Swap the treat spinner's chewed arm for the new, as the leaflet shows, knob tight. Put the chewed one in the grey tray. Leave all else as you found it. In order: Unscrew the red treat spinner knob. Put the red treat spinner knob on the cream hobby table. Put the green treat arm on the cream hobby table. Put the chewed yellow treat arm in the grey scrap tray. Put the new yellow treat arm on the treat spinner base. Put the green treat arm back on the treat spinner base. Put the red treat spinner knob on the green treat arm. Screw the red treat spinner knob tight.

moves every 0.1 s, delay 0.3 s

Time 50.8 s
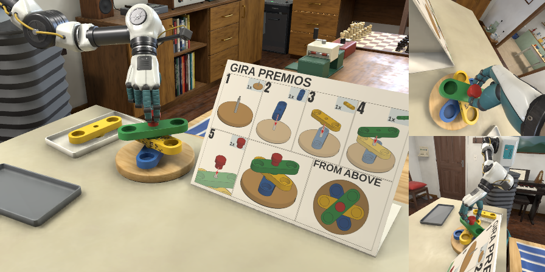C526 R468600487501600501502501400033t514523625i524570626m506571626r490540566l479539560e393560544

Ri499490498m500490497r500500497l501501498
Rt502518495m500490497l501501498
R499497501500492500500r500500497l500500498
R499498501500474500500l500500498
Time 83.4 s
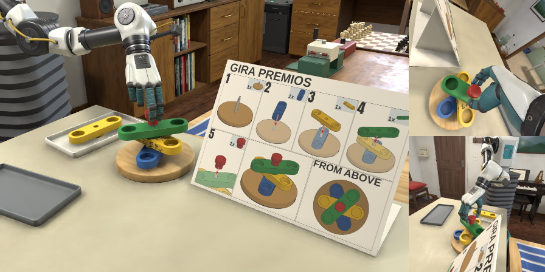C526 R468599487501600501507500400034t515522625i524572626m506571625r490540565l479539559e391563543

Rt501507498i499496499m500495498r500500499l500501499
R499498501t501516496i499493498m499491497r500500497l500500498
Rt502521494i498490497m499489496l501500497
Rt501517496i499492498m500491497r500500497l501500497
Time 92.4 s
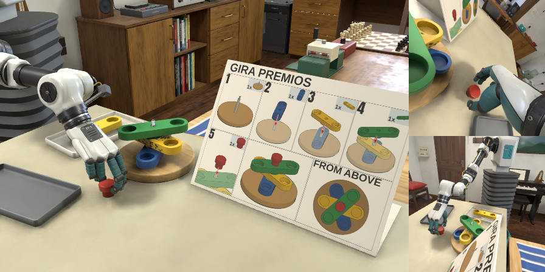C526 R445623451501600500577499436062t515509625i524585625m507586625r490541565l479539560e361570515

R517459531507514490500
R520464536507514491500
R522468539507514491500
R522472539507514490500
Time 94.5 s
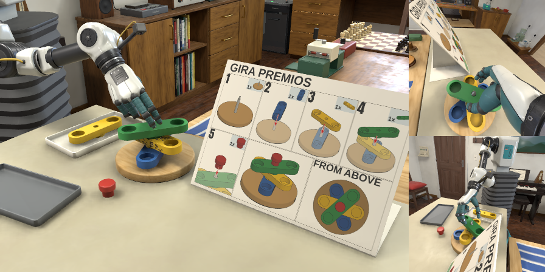C526 R467604487543589515531501405060t515510624i524585625m506586625r490540565l478539559e366580536

hold
hold
Rt500506500i500493500m500494500
Rt500512500i500487500m500488500
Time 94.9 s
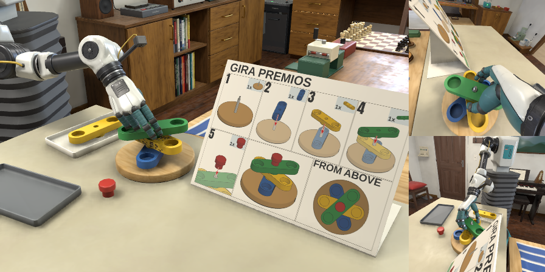C526 R467609487543589515531501405062t515509624i524585625m506586625r490540566l479538560e365581536

Rt500512500i500488500m500488500
Rt500510500i500497500m500493500
Rt500506499i500497500m500498499r500500499l500501499
Rt501515497i499493499m500494498r500500497l500500498
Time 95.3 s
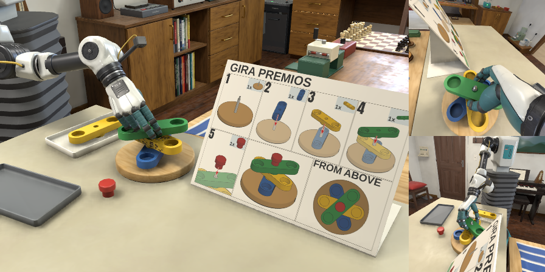C526 R467609487543589515531501405046t515516625i524577626m507577626r490540566l479539560e365581536

R500496501t502522495i499489498m499490497l501500497
R500484501t502520496m499489497r500500497l501500497
R499471500t502522495i499486497m499486496r500500497
R499465501i499486498r500500497l500500498
R499468501t502523495m500487497r500500497l500500498
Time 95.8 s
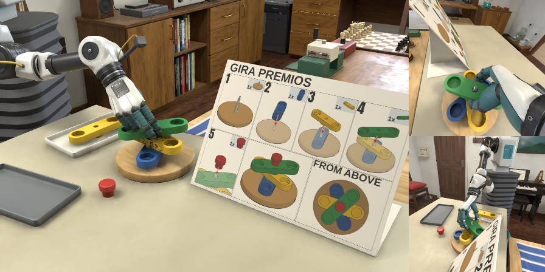C526 R467608487543589515531501405045t515518624i524577625m506578625r490540564l479539557e366581536

R499479501
R499490500m500488497r500501497l500501498
hold
hold
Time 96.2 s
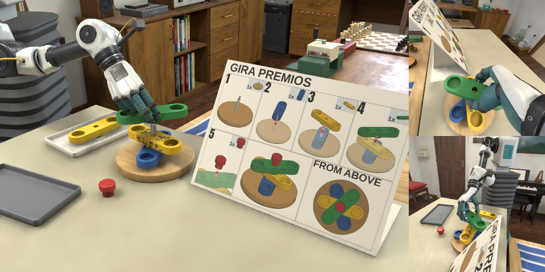C526 R467596487543589514531500405045t515517624i524576625m506576625r490540560l479539554e368579534

Rr500501498l500501499
R496494501500502500500
R491486500500507499500
R482484497499512499500r499501499l500501499
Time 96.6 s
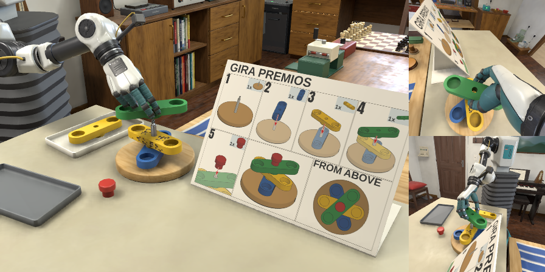C526 R467596487543589515531501405045t515517624i524576625m506576625r490541557l478540552e368579534

R473488495499515499500
R465497493500517498500
R460504492500518498500
R457510491500518499500
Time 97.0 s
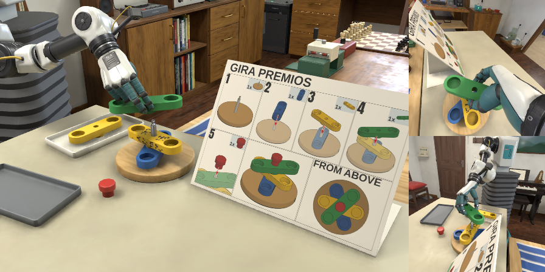C526 R461591485546589508517500401045t515517624i524576625m506576625r490542556l478542551e365580534

R456515490500518500500
R455521490500517500500
R456525490500516500500
R460529491500515501500
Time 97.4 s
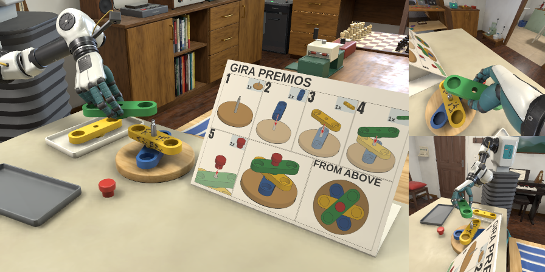C526 R444595481548588496492500400045t515517624i524576625m506576625r490542556l478542551e353585533

R464534492501515501500
R471538495501514501500
R480539497501514501500
R489534499500511501500
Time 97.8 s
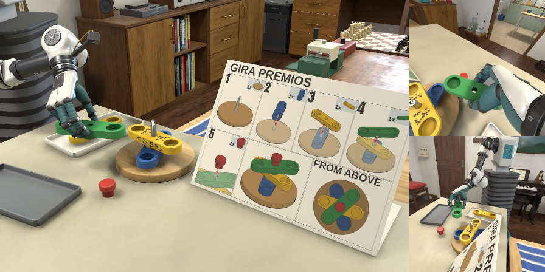C526 R426610476545588485468501405045t515517624i524576625m506576625r490542556l478542551e339588531

R495527500500507501500
R498521501
R500517501
R500513501
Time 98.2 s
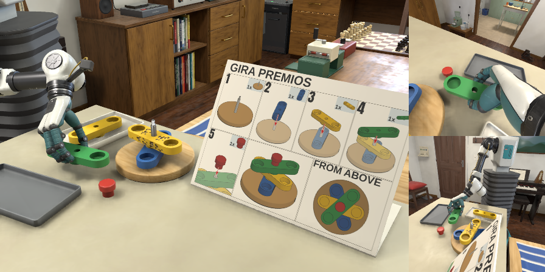C526 R422622475542589480456501410045t515517624i524576625m506576625r490542556l478542551e337590535

hold
Rt501512498i499494499m500494499
Rt501500500i500499500m500499500
Rt500498500i500502500m500502500
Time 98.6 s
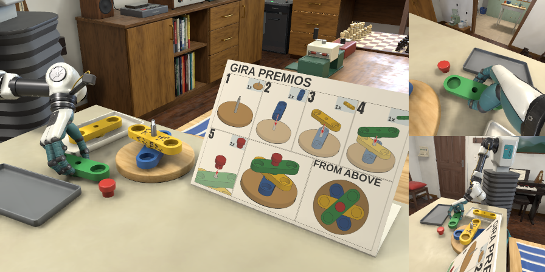C526 R422628475542589480455501410045t515517624i524576625m506576625r490542556l478542551e338590537

Rt500497500i500504500m500504500
Rt500493500i500509500m500509500r500499502l500499501
Rm500507500r501497503l500500503
Rt500496500i500504500r500499506l500499504
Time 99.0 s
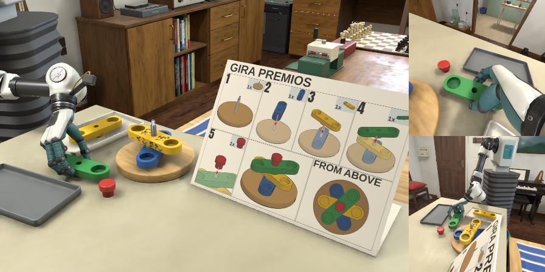C526 R422628475542589480456501410052t515513624i524579626m507580625r490542556l478542551e338590537

Rr500500504l501497504
Rr500500503l501498505
Rr500500502
Rr500500502
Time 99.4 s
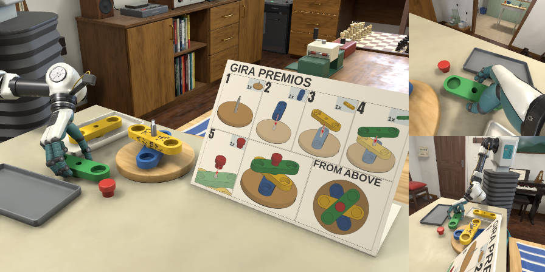C526 R422628475542589480456501410063t515508625i524585626m507586625r490540561l478540555e338590537

Rr500500502l501500501
Rr500500502
Rr500500502l500500501
hold
R500499501
R501499501
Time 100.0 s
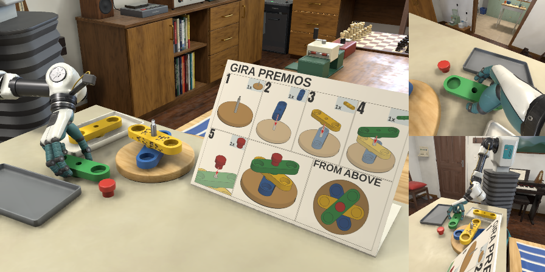C526 R422628475542589480456501410063t515508624i524585626m507586625r490540566l478539560e338590537

hold
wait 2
R500485501499499500500t500498500i500502500m500502500
R500474501498497501500
R502475501495492503500t500499500
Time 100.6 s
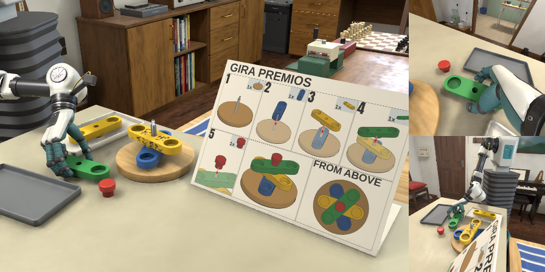C526 R422628475542589480456501410063t515508624i524585626m507586625r490540566l478539560e338590537

R504485502493487505500
R506490503492483506500
R507490503492483506500
R508489503491483506500
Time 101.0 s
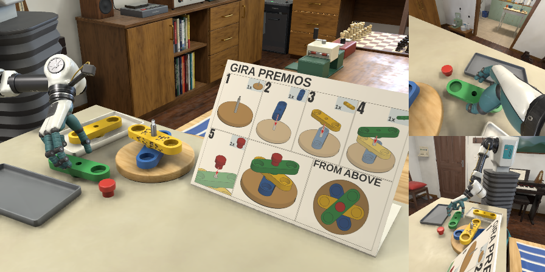C526 R423620475541589479465494406066t515506624i524587626m507587625r490540566l478539560e337590536

R509489503491483505500
R510489504491483505500
R511490504491483505500
R512490504491483506500
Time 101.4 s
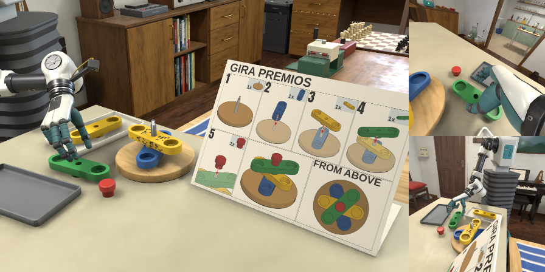C526 R425617476538590478486482403066t515506624i524587626m507587625r490540566l478539560e334590536

R512489503492483506500
R513489504492483505500
R513489504491483505500
R513490505491483505500
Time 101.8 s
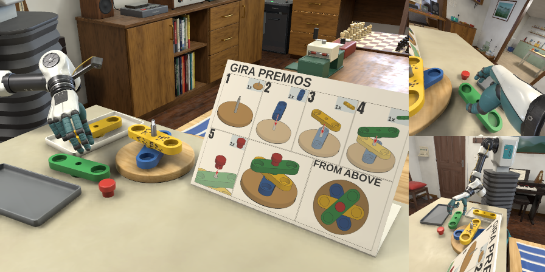C526 R430614477536590476512470405066t515506624i524587626m507587625r490540566l478539560e333590535

R513490504492483506500
R513490504492483506500
R513489504492483505500
R513490505491483505500
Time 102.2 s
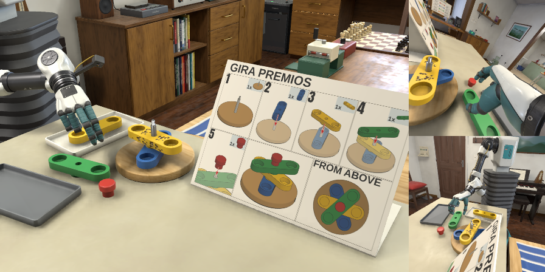C526 R435610478535590474536461415066t515506624i524587626m507587625r490540566l478539560e333589534

R514490505491483505500
R514490505492483505500
R514490504492483506500
R514490504492483506500
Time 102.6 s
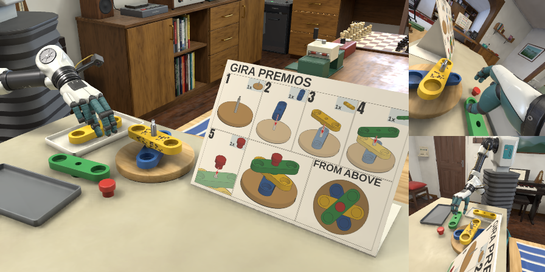C526 R441606479534589471558456432066t515506624i524587626m507587625r490540566l478539560e334588531

R514490504491483505500
R513491505491482505500
R513491505492483506500
R513490505492483506500
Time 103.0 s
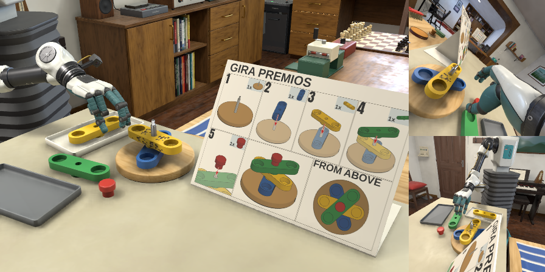C526 R447603481534589469578455456066t515506624i524587626m507587625r490540566l478539560e337587529

R513491504491483506500
R513492504491483505500
R513493504492483506500
R512493504492483506500
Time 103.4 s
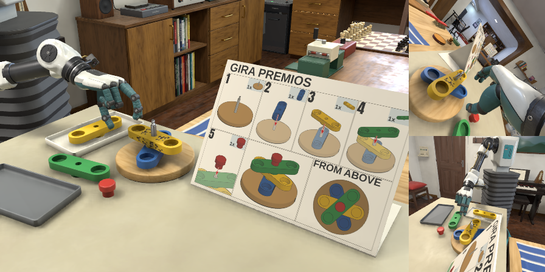C526 R452600482534588467588457479066t515506624i524587626m507587625r490540566l478539560e341585526

R512493504492483506500
R512494505492482505500
R512494505491482505500
R511495504491483506500
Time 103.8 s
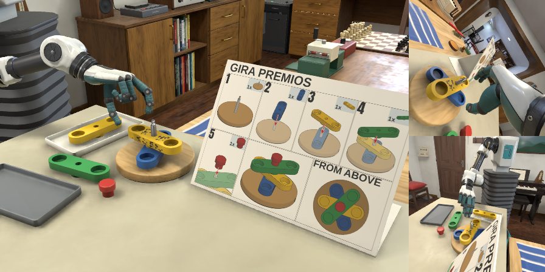C526 R458598483535587465593464505066t515506624i524587626m507587625r490540566l478539560e346582523

R511495504491483506500
R510496503492483506500
R509497503492483505500
R508498503492483505500
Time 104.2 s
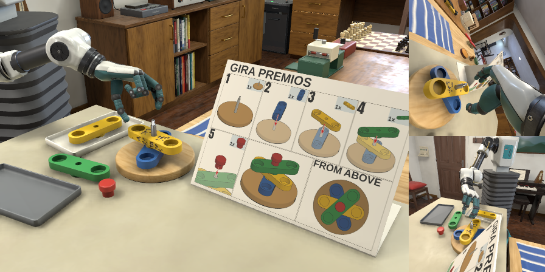C526 R464596484537585463590476535066t515506624i524587626m507587625r490540566l478539560e352579520

R507501504491483506500
R506503503491483506500
R505505503492483506500
R503505502494486505500
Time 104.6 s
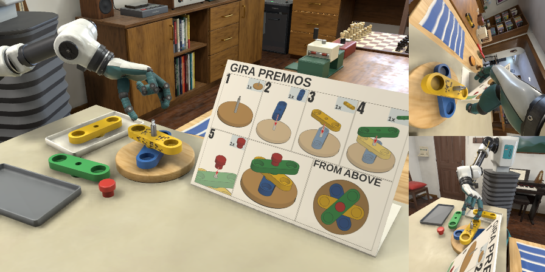C526 R467596485540583462581488558066t515506624i524587626m507587625r490540566l478539560e359575519

R502504502495490503500
R500501501497494501500
R499499502
R499498501
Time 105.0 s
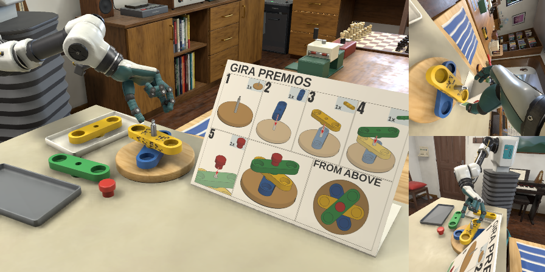C526 R469599486541583462569499572066t515506624i524587626m507587625r490540566l478539560e365572519

hold
hold
R499510501500501500500t500503500i500499500m500498500
R499521501t500508500i500497500m500496500r500500499l501500498
R499529502t500504500i500498500m500498500r500500501l501500500
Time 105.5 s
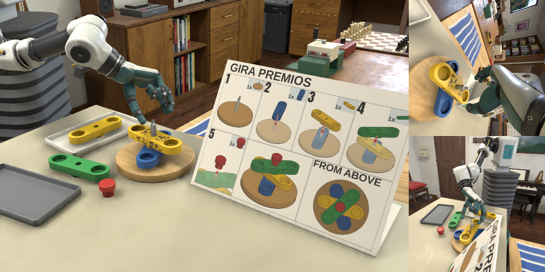C526 R469599486542582462566500575066t515506624i524587626m507587625r490540566l478539560e365572519

R499527502500501500500t500499500r500500501
R499524501l500500501
R499519501
R499511501
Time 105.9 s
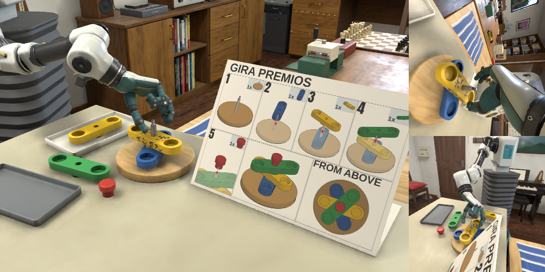C526 R469610486542583462567500574059t515511625i524585626m507585625r490540566l479539559e365573522

hold
hold
Rt500506500i500495500m500494500
Rt500512500i500489500m500488500
